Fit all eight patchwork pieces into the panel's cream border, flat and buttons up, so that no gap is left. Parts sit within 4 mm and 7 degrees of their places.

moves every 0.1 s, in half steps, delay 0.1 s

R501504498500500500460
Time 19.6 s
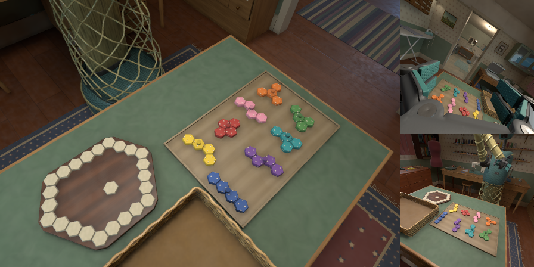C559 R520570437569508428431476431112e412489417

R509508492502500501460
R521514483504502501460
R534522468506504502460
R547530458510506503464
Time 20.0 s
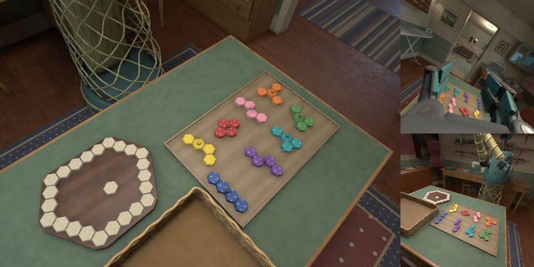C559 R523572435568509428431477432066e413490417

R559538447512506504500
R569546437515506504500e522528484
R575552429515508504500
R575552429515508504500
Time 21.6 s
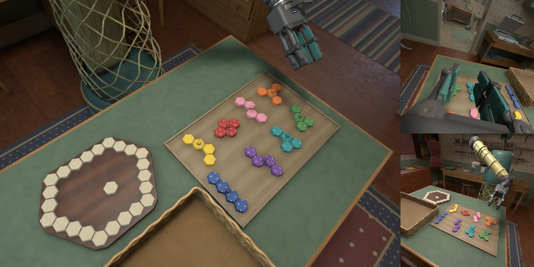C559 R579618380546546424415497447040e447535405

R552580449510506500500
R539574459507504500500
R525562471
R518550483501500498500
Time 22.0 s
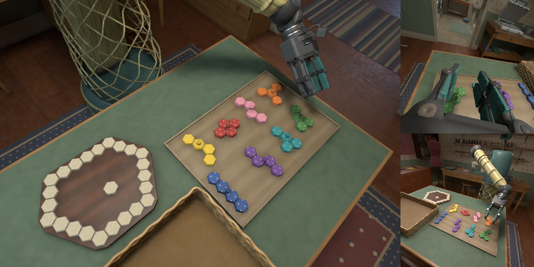C559 R589635369542551425413500451040e458555407

R513536490
R508522493
R502514497
hold
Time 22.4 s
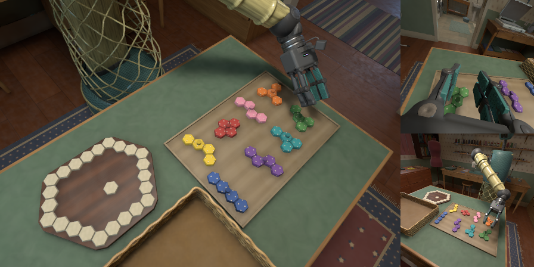C559 R590640368542551425413500451040e460559408

R501504498502500501500
hold
R504504498
hold
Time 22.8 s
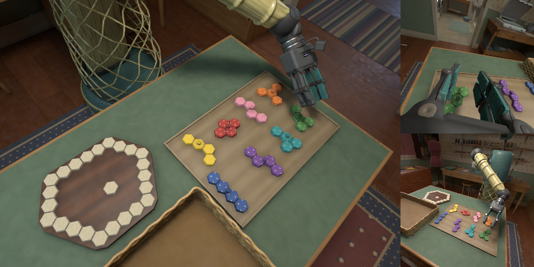C559 R590640368542552426413500451040e459558407

hold
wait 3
R504506498
R505508496
hold
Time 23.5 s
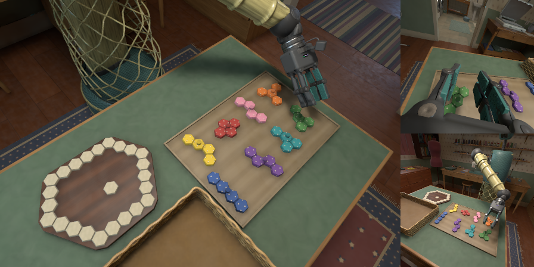C559 R590640368542552426413500451040e460559408

hold
hold
R503520500
R503538502
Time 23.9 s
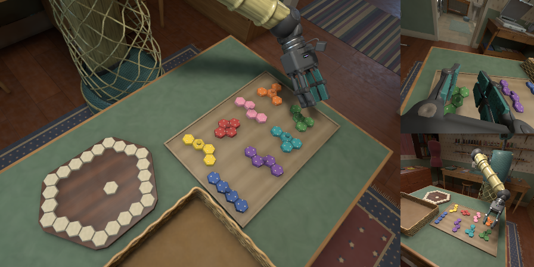C559 R591640368542552426413500451040e460559408

R503556502
R503562502
R503560502
R504548501
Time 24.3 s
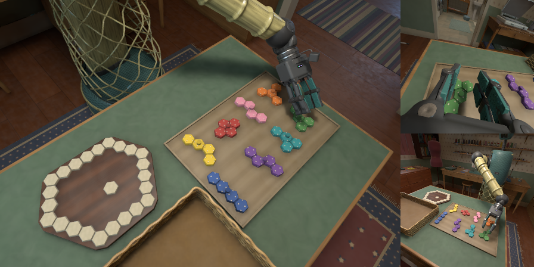C559 R590651369542552426413500451040e462565408

R503536500
R503526500
R503518500
R504514498
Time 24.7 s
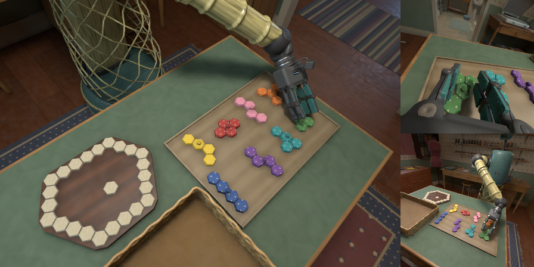C559 R591658369542552425413500451040e463570409

R502508497
hold
R501502498500500500470
hold
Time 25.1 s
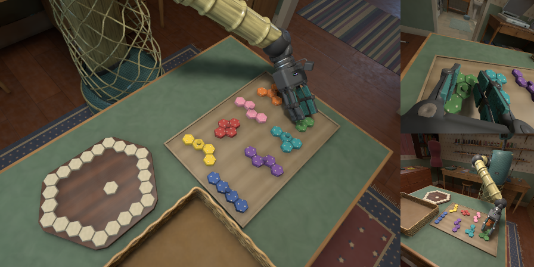C559 R591658369542552425413500451040e463571409

hold
R504506498
R504506498499500502495
hold
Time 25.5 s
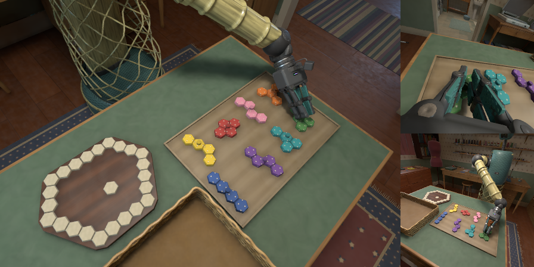C559 R591658369542552425413500451013e463571409

R504506498500500500500
hold
hold
R500490497
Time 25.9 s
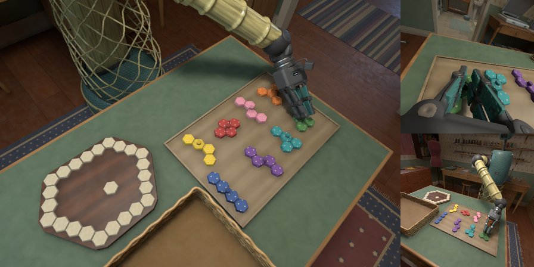C559 R591658369542552425413500451012e463571409

R494476495500498500500
R477464487500494500500
R456462479500488500500
R432466468500482500500e406414438
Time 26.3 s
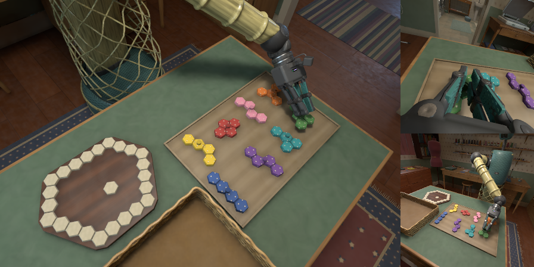C559 R585651367546551427415500447012e456563404

R415474460502478501500
R406480458502474501500
R404484457502474501500
R404490457502474501500
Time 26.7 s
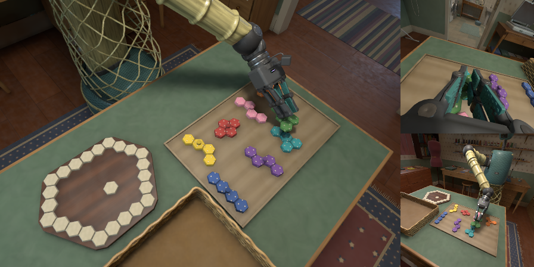C559 R568646360556551435424500435012e440553393

R404492457502474501500
R403494456500474500500
R403496456500474500500
R404498457500474500500
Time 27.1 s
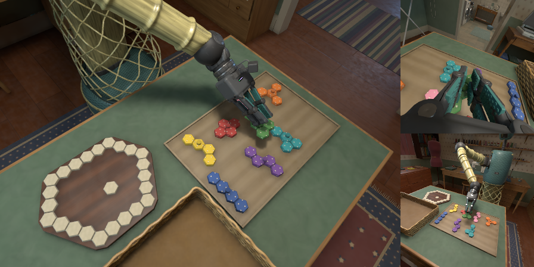C559 R545643350568551448439500420012e407548379

R404498457502474501500
R403500456500472500500
R403500456500472500500
R403504456500474500500
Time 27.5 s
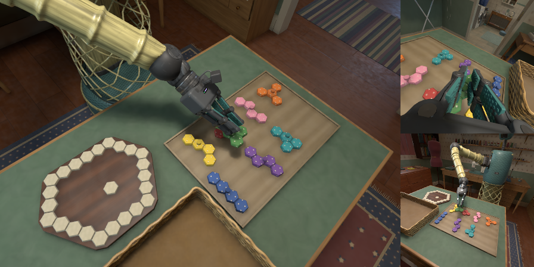C559 R524641341577551462456499410012e380550374

R404504457502474501500
R404506457502474501500
R403506456500474500500
R403508456500472500500
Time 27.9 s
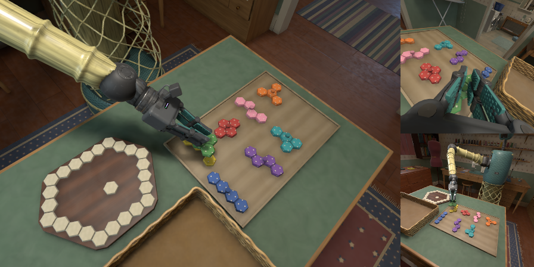C559 R503641332583551477473499404012e357553373

R403510456500472500500
R403512456502474501500e406516514
R406512455502474501500
R404514454500474500500
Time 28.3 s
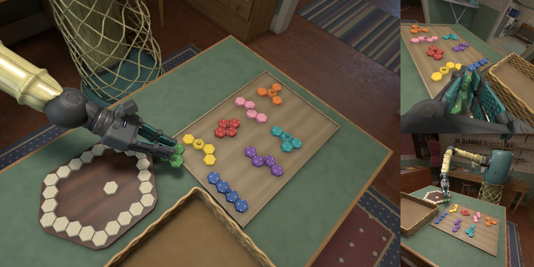C559 R484642324586551491490500401012e344557375

R406518455500474500500
R416520461500476500500
R432522468502480501500
R451522475500486503500
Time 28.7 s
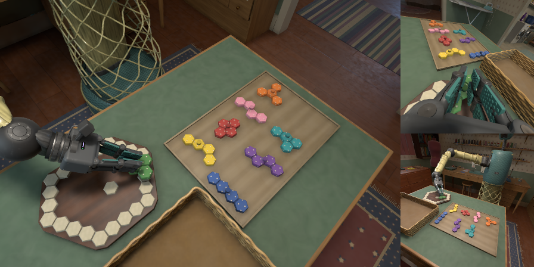C559 R465645316586550507508500400012e334562376

R468520483499490502500
R486516492
R497512498500498500500
R504506501
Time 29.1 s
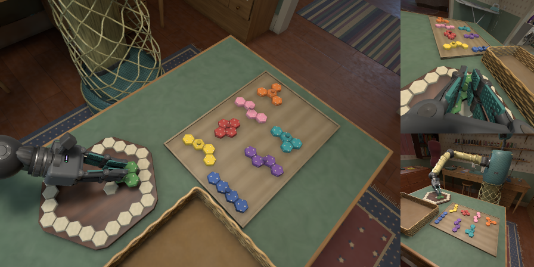C559 R458649312585551512514500401012e333565376

hold
hold
hold
R503502502
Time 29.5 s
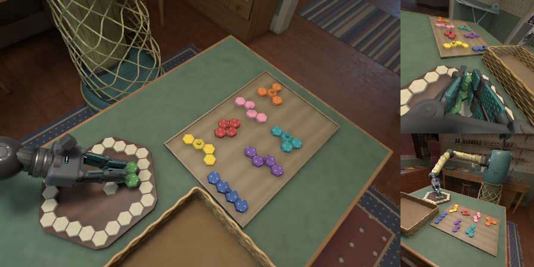C559 R458649312585551512514500401012e333564376

hold
hold
hold
hold
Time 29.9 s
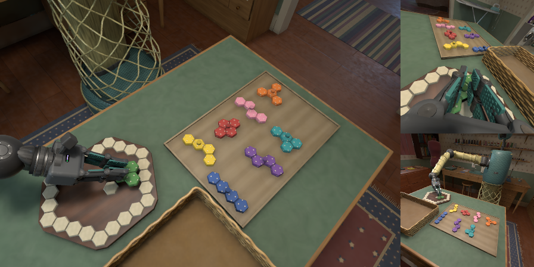C559 R458649313585551512514500401012e333564376

R501508496502502501500
R501514496
R500516497500502503500
R500514497
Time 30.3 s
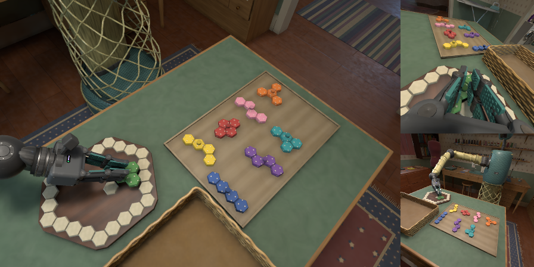C559 R459651313585552511513500401012e333565376

R500512497500500500500
R500514497
R501516496
R501518496
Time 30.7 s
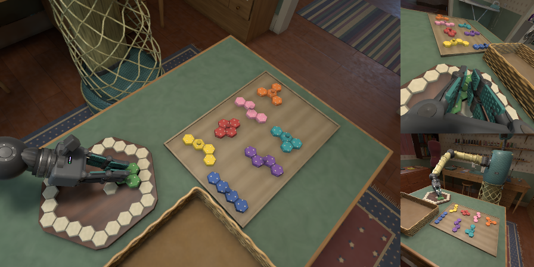C559 R458652313585552511513500401012e334566376

R501514496
R502510497
R504510498
R504510498
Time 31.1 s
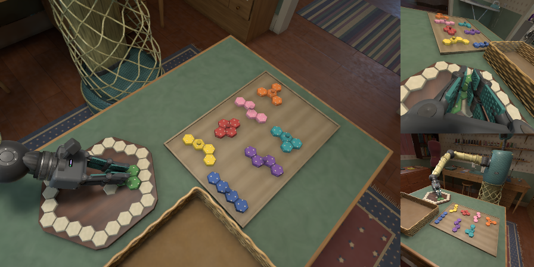C559 R458655312585551512513501401012e335567376

hold
hold
R503506500500500500510
R503506500500500500507
hold
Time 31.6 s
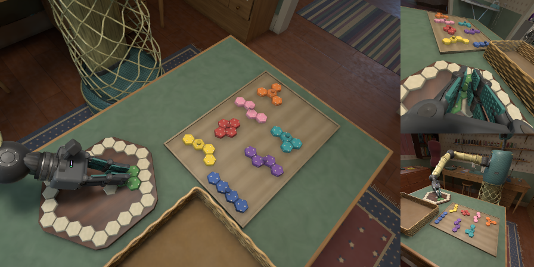C559 R458655312585551512513501401013e335567375

hold
R503500500
R503486500
R510472503499500502520
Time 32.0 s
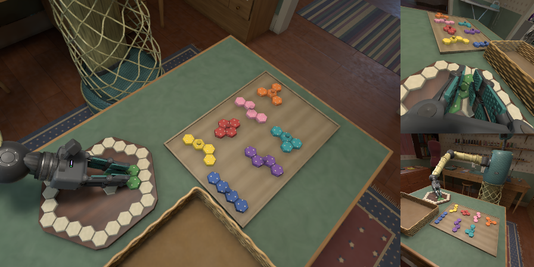C559 R458655312585551511513501401019e335567376

R527466514e477476510
R549468528500498500500e487478507
R570476541500496500500e503478502
R583482549e516476499
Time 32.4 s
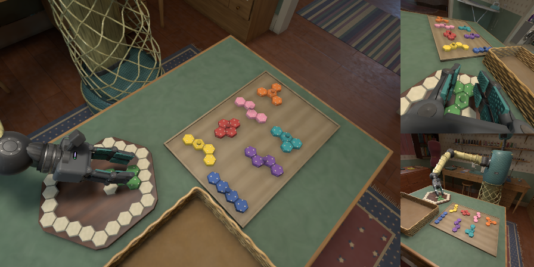C559 R463649315585552512513500401039e335564376

R588490553499496502500e522482497
R588496553
R587500551500496500500
R586504549
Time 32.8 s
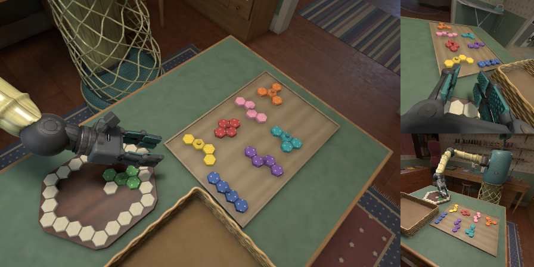C559 R481646326584552514516500401039e345560374

R583510546500498500500
R578516542500498500500
R567518534500498500500
R553522523500498500500
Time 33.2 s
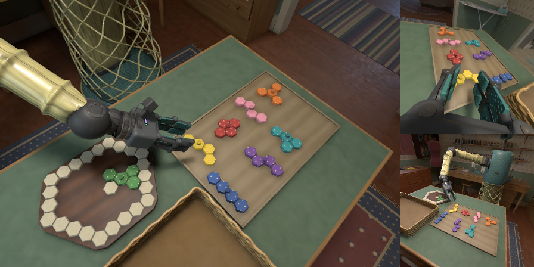C559 R499646337584552516518500402039e358560372

R542520517
R530516513
R517514508
R507510500
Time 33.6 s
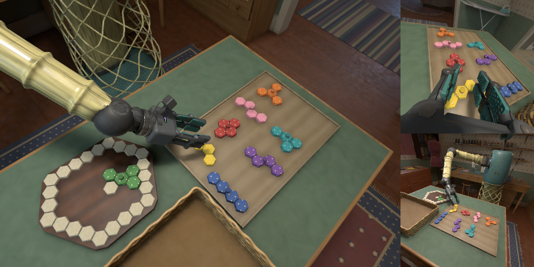C559 R508650341584552517519500402039e366562371

hold
hold
hold
hold
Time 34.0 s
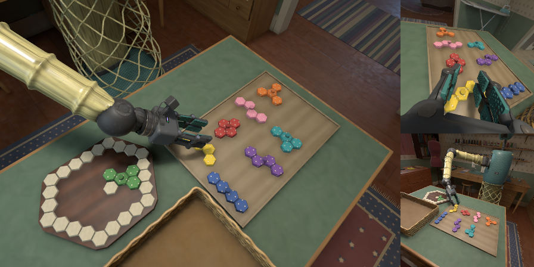C559 R509651342584552516519500402039e366562371

hold
R504516495
R504526495
R504530495
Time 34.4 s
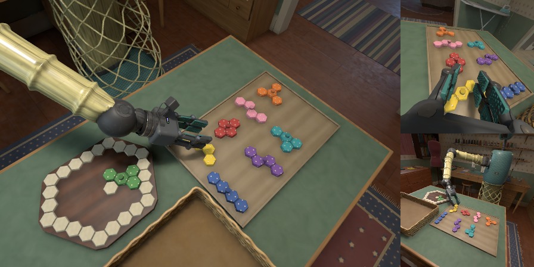C559 R509653341584552516519500402039e367563371

R504524495
R503518500
R503514500
hold
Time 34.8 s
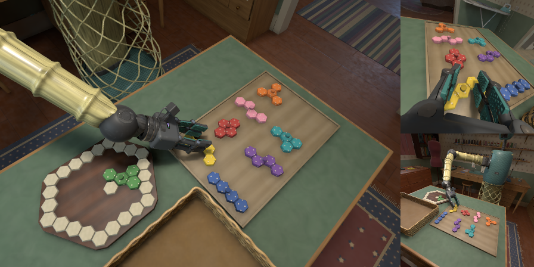C559 R509657341584552516519500402039e368566371

hold
R503504500500500500470
hold
hold
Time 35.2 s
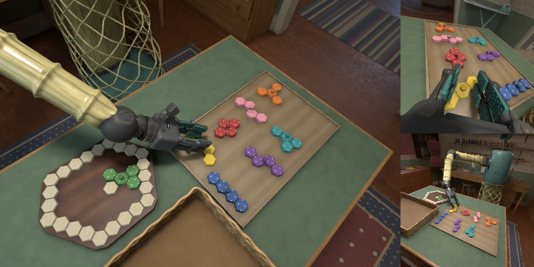C559 R509657341584552516519500402029e368567371

hold
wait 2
R501502498500500500496
R501502498500500500504e477496500
hold
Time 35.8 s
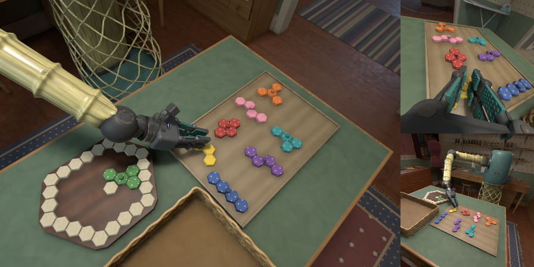C559 R509657341584552516519500402013e368567371

R503504500
hold
hold
hold
R501486498
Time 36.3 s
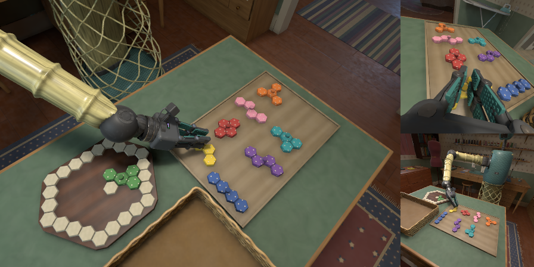C559 R509657341584552516519500402013e367567371

R500466497500502500500
R493444492500510500500
R484432488500518500500
R473432482500530500500
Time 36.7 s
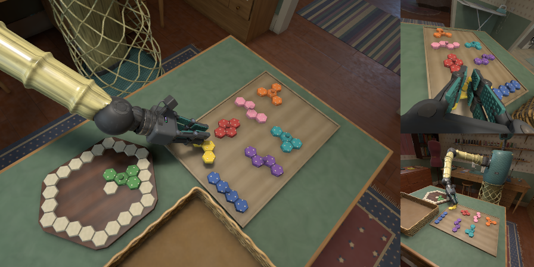C559 R508648340585551512514500401013e365562371

R467442477500538500500
R464454475502542501500
R467464474500544503500
R467472474499544502500
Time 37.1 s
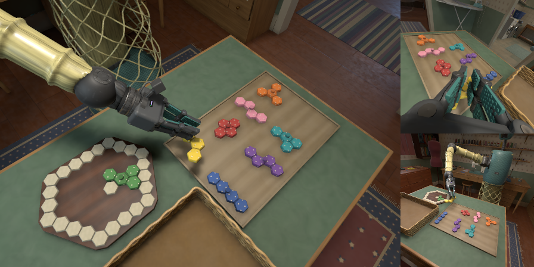C559 R500635335585551488486500401013e355549375

R467476474500542500500
R465482473500544500500
R464486472499544502500e481448521
R465488473499544502500
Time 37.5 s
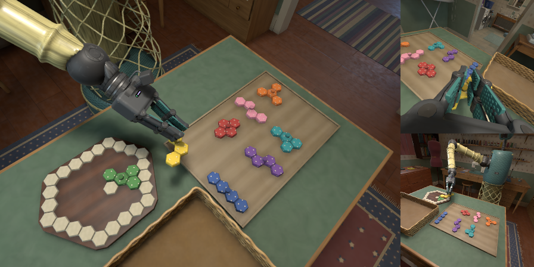C559 R492630330577551462455500410013e351540378

R467486474500544500500
R468490473500544500500
R466494472500544503500
R466494472500544503500
